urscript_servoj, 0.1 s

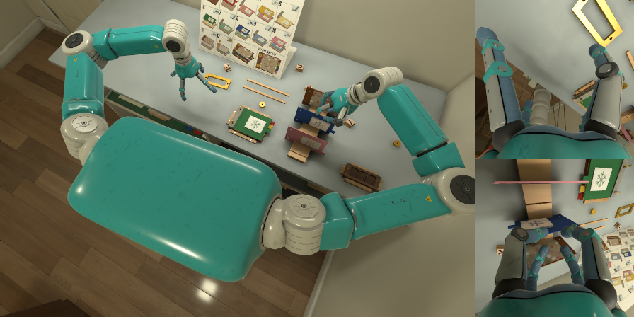R joints 62 75 -53 107 106 -74 4, 451 -270 153, 3 41 -91, 77 57 28, 31, tips 0 -23 123, 22 0 123, 0 22 123, -22 0 123. L joints 70 58 -59 115 -92 95 67, 414 215 131, 1 0 -100, 100 -7 1, 124, tips 0 69 123, 92 0 112, 0 -69 123, -93 0 111. Torso joints 410. Base. Camera -28 -199 845, 29 19 -94, 38 -92 -6
servoj([1.0829, 1.3057, -0.9289, 1.8635, 1.8568, -1.2930, 0.0708]) # right
rq_move(192) # right
set_thumb([0.000, -0.023, 0.123]) # right
set_index([0.022, 0.000, 0.123]) # right
set_middle([0.000, 0.022, 0.123]) # right
set_ring([-0.022, 0.000, 0.123]) # right
servoj([1.2277, 1.0124, -1.0232, 2.0149, -1.6140, 1.6650, 1.1607]) # left
rq_move(4) # left
set_thumb([0.000, 0.069, 0.123]) # left
set_index([0.092, 0.000, 0.112]) # left
set_middle([0.000, -0.069, 0.123]) # left
set_ring([-0.093, 0.000, 0.111]) # left
set_torso([0.410])
set_base([0.000, 0.000, 0.0000])

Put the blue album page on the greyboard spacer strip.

servoj([1.0142, 1.3444, -0.9139, 1.8013, 1.9088, -1.2636, -0.0697]) # right
rq_move(190) # right
set_middle([0.000, 0.023, 0.123]) # right
set_ring([-0.023, 0.000, 0.123]) # right
servoj([1.2190, 1.0093, -1.0291, 2.0117, -1.6244, 1.6581, 1.1570]) # left
rq_move(5) # left
set_thumb([0.000, 0.068, 0.123]) # left
set_index([0.096, 0.000, 0.108]) # left
set_ring([-0.096, 0.000, 0.108]) # left
set_torso([0.414])
